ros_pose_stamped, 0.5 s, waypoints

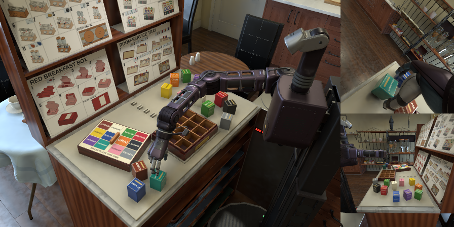R 489 221 123, -1 -1 -100, 17 99 -1, 68, tips 13 -1 104, 20 79 106, 6 80 105, -9 34 55, -18 33 50. Base. Camera 277 918 994, 19 -74 -64, -96 -28 3
pose: {position: {x: 0.4892, y: 0.2210, z: 0.1229}, orientation: {x: -0.086, y: -0.996, z: 0.004, w: 0.007}}
gripper: {position: 0.0682}
thumb: {thumb_x: 0.0127, thumb_y: -0.0012, thumb_z: 0.1043}
index: {index_x: 0.0201, index_y: 0.0795, index_z: 0.1056}
middle: {middle_x: 0.0057, middle_y: 0.0797, middle_z: 0.1049}
ring: {ring_x: -0.0085, ring_y: 0.0342, ring_z: 0.0549}
little: {little_x: -0.0180, little_y: 0.0329, little_z: 0.0498}
base: {forward: 0.0000, left: 0.0000, turn_left: 0.000}

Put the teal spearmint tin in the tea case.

pose: {position: {x: 0.4921, y: 0.2379, z: 0.1142}, orientation: {x: -0.079, y: -0.997, z: 0.003, w: 0.000}}
gripper: {position: 0.0678}
thumb: {thumb_x: 0.0128, thumb_y: -0.0011, thumb_z: 0.1043}
index: {index_x: 0.0203, index_y: 0.0793, index_z: 0.1055}
middle: {middle_x: 0.0056, middle_y: 0.0794, middle_z: 0.1053}
ring: {ring_x: -0.0085, ring_y: 0.0343, ring_z: 0.0550}
little: {little_x: -0.0178, little_y: 0.0329, little_z: 0.0498}
base: {forward: -0.0001, left: 0.0000, turn_left: 0.000}
